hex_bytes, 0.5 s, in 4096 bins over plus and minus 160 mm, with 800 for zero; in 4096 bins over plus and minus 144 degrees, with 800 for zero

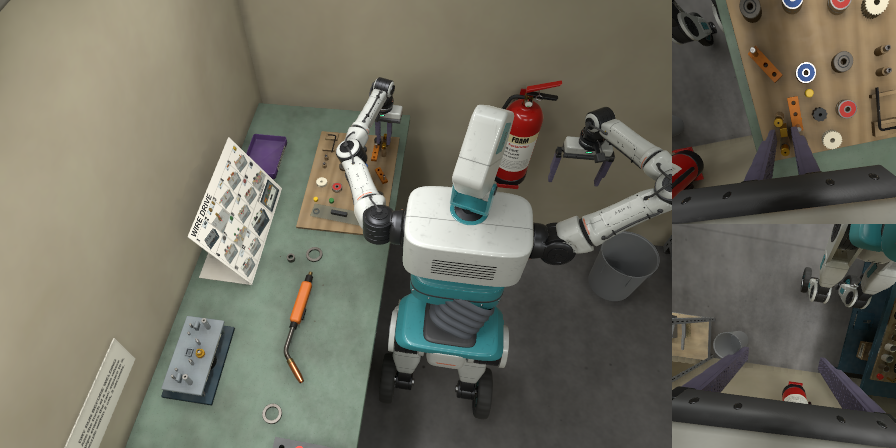R 658 1381 1107, 0 100 0, -98 0 18, 128. L 72 1529 1461, 0 100 0, -97 0 25, 27. Base. Camera 1600, -6 82 57, 100 7 0

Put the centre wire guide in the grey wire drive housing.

8008008008008008000007FF7FC84D8008007DDD33800800800
